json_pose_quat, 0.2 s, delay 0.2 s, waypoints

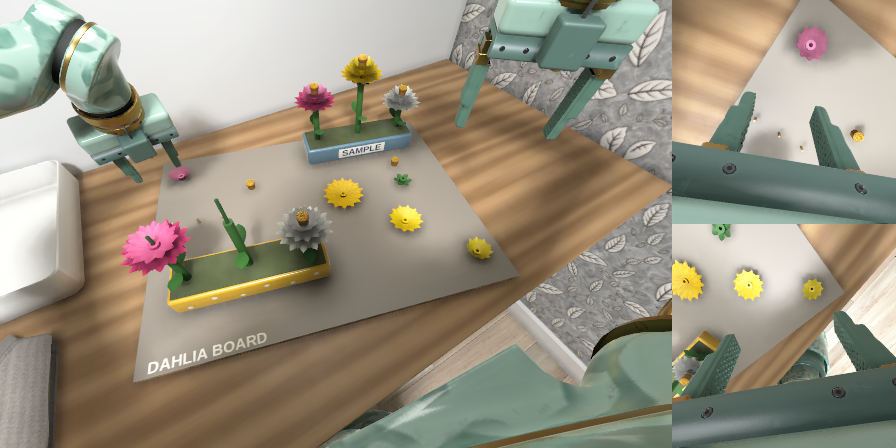R 380 -337 1032, 0 0 -100, -61 -79 0, 92. L 649 107 899, 29 7 -95, 23 -97 -1, 54. Base. Head -24 54. Camera 194 -30 1227, 54 -24 -81, -41 -91 0
{"right": {"position": [0.380, -0.337, 1.032], "rotation": [0.002, 0.947, -0.322, -0.001], "gripper": 0.092}, "left": {"position": [0.649, 0.107, 0.899], "rotation": [0.020, -0.982, -0.113, -0.151], "gripper": 0.054}, "base": [0.000, 0.000, 0.000], "head": [-0.419, 0.942]}

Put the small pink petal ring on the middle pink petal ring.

{"right": {"position": [0.381, -0.337, 1.031], "rotation": [0.001, 0.947, -0.322, -0.001]}, "left": {"position": [0.733, 0.099, 0.834], "rotation": [0.022, -0.977, -0.141, -0.157], "gripper": 0.051}, "head": [-0.416, 0.941]}
